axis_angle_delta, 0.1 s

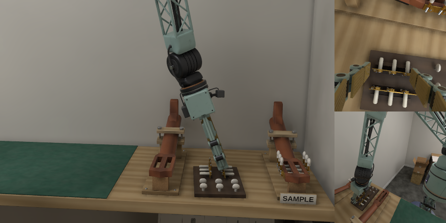R 663 561 61, 37 2 -93, 6 -100 1, 94. Camera 632 -880 513, -10 97 -20, 99 10 1

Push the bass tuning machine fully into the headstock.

position: 0.0 0.0 -0.5; rotation: 0.91 -0.28 0.29 0.2
